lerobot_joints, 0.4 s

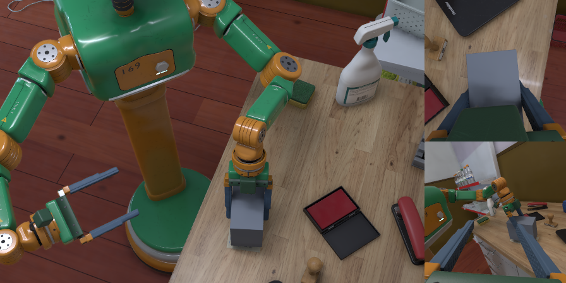R joints 77 52 -77 50 -15 99 -73, 398 -146 245, -12 99 -10, 93 8 -36, 80. L joints 66 28 -59 88 60 -90 23, 468 88 76, 28 -16 -95, -47 -88 1, 69. Torso joints 864. Camera 930 -127 1191, -51 17 -85, 40 92 -6
{"right_j1.pos": 77.3, "right_j2.pos": 51.6, "right_j3.pos": -76.9, "right_j4.pos": 50.2, "right_j5.pos": -14.6, "right_j6.pos": 98.8, "right_j7.pos": -73.0, "right_grip.pos": 100, "left_j1.pos": 66.3, "left_j2.pos": 27.5, "left_j3.pos": -59.3, "left_j4.pos": 88.4, "left_j5.pos": 60.2, "left_j6.pos": -89.6, "left_j7.pos": 22.9, "left_grip.pos": 87, "t1.pos": 864.4}

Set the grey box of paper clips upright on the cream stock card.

{"right_j1.pos": 77.3, "right_j2.pos": 51.2, "right_j3.pos": -76.9, "right_j4.pos": 49.6, "right_j5.pos": -14.6, "right_j6.pos": 99.1, "right_j7.pos": -73.1, "right_grip.pos": 100, "left_j1.pos": 63.7, "left_j2.pos": 27.7, "left_j3.pos": -60.1, "left_j4.pos": 87.8, "left_j5.pos": 58.4, "left_j6.pos": -86.6, "left_j7.pos": 22.4, "left_grip.pos": 80, "t1.pos": 864.4}
